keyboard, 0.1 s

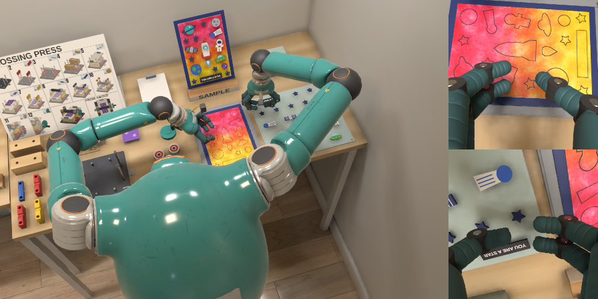R 67 1334 996, 0 100 0, -100 0 -1, 21, tips 0 -21 129, 12 18 130, -12 17 130. L -107 1313 881, 56 81 16, 27 0 -96, 26, tips 0 22 145, 12 -21 146, -12 -21 146. Base. Camera 1381, -4 85 53, 100 4 0

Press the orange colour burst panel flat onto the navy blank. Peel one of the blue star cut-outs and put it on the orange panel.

R> d4 f1 w2 e1 x1 thumb 0 4 -1 index 0 -3 -1 middle 0 -2 -1 L> d10 f8 w3
